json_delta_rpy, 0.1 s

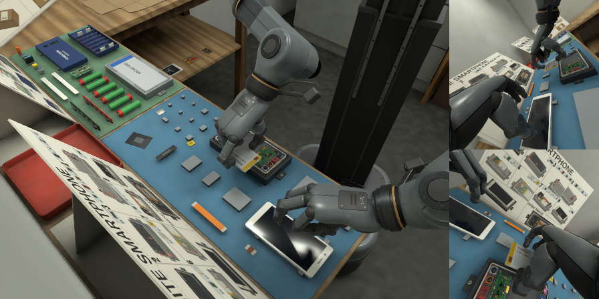R 502 -174 59, 0 1 -100, 91 -41 0, 28, tips 17 16 108, 27 77 109, 6 44 66, -13 41 60. L 596 -2 74, 9 -33 -94, -25 91 -34, 60, tips 17 -8 124, 27 -84 125, 6 -85 124, -13 -41 67. Camera 934 34 604, -58 -33 -74, -49 87 -1

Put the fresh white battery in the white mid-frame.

{"right": {"position": {"x": -16.2, "y": -5.5, "z": -1.9}, "grip": 0.13}, "left": {"position": {"x": 0.0, "y": 0.1, "z": 0.0}}}
